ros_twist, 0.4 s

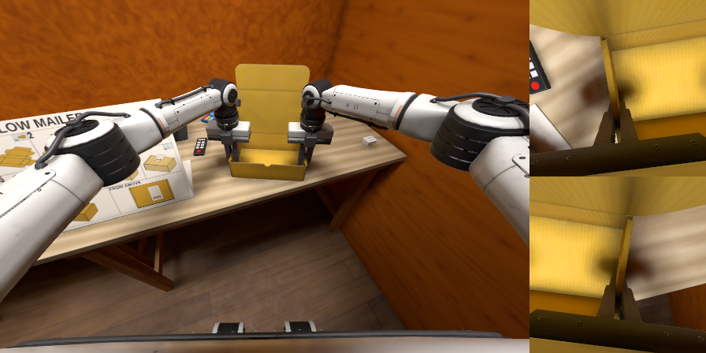R 598 -145 828, 0 -2 -100, -9 -100 2, 9. L 618 105 825, 0 1 -100, -9 -100 -1, 9. Base. Head -1 49. Camera 147 -1 1283, 66 -1 -75, -1 -100 0

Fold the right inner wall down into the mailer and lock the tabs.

right_twist: {linear: {x: -0.001, y: -0.005, z: 0.007}, angular: {x: 0.16, y: -0.01, z: 0.00}}
right_gripper: {position: 0.006}
left_twist: {linear: {x: 0.000, y: 0.000, z: 0.000}, angular: {x: 0.00, y: 0.00, z: 0.00}}
left_gripper: {position: 0.004}
cmd_vel: {linear: {x: 0.000, y: 0.000}, angular: {z: 0.000}}
head: {pan: 0.00, tilt: 0.00}
